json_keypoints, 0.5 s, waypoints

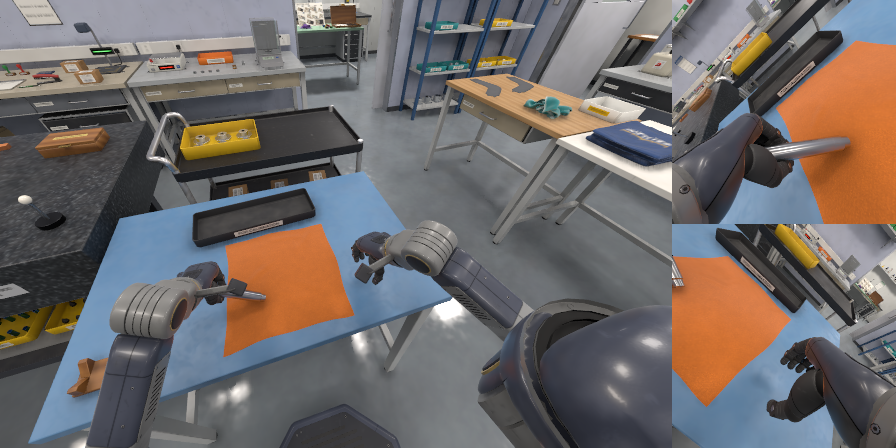R 413 -195 871, 3 1 -100, 98 21 3, 59, tips 15 10 124, 21 83 125, 4 84 125, -12 84 122, -27 87 110. L 451 155 860, 8 0 -100, -100 3 -8, 0, tips 16 -38 121, 21 -51 124, 5 -46 122, -12 -56 120, -28 -70 109. Base. Camera 110 -23 1378, 67 -20 -72, -29 -96 0
{"right": {"points": [409.6, -195.5, 990.7, 374.8, -202.9, 869.5, 451.6, -186.5, 871.9], "thumb": [14.7, 10.1, 124.4], "index": [21.0, 83.4, 125.3], "middle": [4.1, 84.0, 125.4], "ring": [-12.4, 84.5, 121.7], "little": [-27.4, 86.6, 109.5]}, "left": {"points": [442.0, 155.2, 980.0, 441.4, 155.1, 859.6, 461.3, 154.4, 861.1], "thumb": [16.2, -38.4, 121.5], "index": [21.3, -50.5, 123.7], "middle": [4.6, -46.5, 121.9], "ring": [-12.3, -56.4, 120.2], "little": [-27.7, -70.3, 109.3]}, "base": [0.0, 0.0, 0.000]}

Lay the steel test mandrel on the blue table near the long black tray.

{"right": {"points": [408.8, -195.8, 990.4, 374.1, -203.0, 869.2, 450.9, -186.6, 871.7], "thumb": [14.6, 9.7, 124.4], "index": [21.0, 83.4, 125.5], "middle": [4.1, 83.9, 125.4], "ring": [-12.5, 84.3, 121.7], "little": [-27.4, 86.7, 109.5]}, "left": {"points": [476.3, 42.1, 973.8, 478.9, 42.3, 853.4, 498.8, 42.0, 855.5], "thumb": [18.4, -52.5, 116.8], "index": [19.9, -37.6, 118.7], "middle": [4.5, -42.2, 122.4], "ring": [-12.6, -57.1, 120.7], "little": [-26.8, -67.3, 109.3]}}
